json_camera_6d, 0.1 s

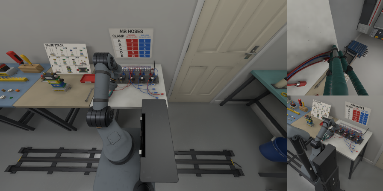R -352 52 818, -47 85 23, 42 44 -79, 22. Base. Head -89 52. Camera 1548, 0 -62 -79
{"arm": {"position": [-0.352, 0.052, 0.818], "rotation": [0.777, 0.278, 0.564, 0.418, 0.442, -0.794], "gripper": 0.022}, "base": [0.000, 0.000, 0.000], "head": [-1.560, 0.908]}

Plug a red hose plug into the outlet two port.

{"arm": {"position": [-0.353, 0.053, 0.820], "rotation": [0.782, 0.275, 0.559, 0.415, 0.440, -0.797], "gripper": 0.012}, "base": [0.000, 0.000, 0.000], "head": [-1.559, 0.908]}
